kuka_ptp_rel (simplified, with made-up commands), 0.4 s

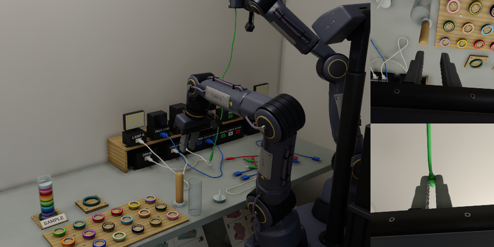R joints -59 31 -9 33 -80 73 45, 530 -72 1461, 94 -34 -7, 34 94 0, 9. L joints -1 -18 4 107 -20 74 4, 338 290 1047, 31 -1 -95, 1 100 0, 25. Torso joints 398. Base. Camera -702 1105 1593, 74 -58 -34, -61 -79 0

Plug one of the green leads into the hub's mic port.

R: PTP_REL {A1 -0.09, A2 -0.53, A3 -0.09, A4 0.90, A5 -0.12, A6 -0.11, A7 0.37}
R: GRIP(0.0)
